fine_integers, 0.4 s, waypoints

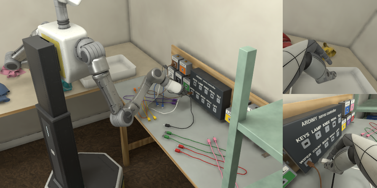R 570 -424 910, 64 6 -76, 9 -100 0, 0, tips 17 39 134, 17 62 136, 7 48 69, -11 45 61. L 381 419 981, 83 -22 -50, -26 -97 0, 12, tips 15 -30 134, 17 -71 136, 7 -47 80, -11 -44 71. Base. Camera -676 -1547 1916, 54 67 -52, 76 -65 -4
56961,-42408,90989,-29156,-1304,-10636,0,1665,3904,13411,1705,6250,13558,732,4764,6871,-1073,4526,6079,38136,41934,98075,25942,-3394,14914,1228,1523,-3027,13400,1680,-7072,13554,659,-4679,8028,-1114,-4362,7148,0,0,0

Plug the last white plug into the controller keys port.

57333,-42048,95248,-30005,2918,-10911,0,2166,7706,11510,2546,2461,11462,730,4814,6765,-1071,4627,6023,38137,41937,98088,25944,-3404,14912,1226,1552,-3004,13398,1665,-7039,13549,637,-4704,7986,-1112,-4361,7158,2,1,0
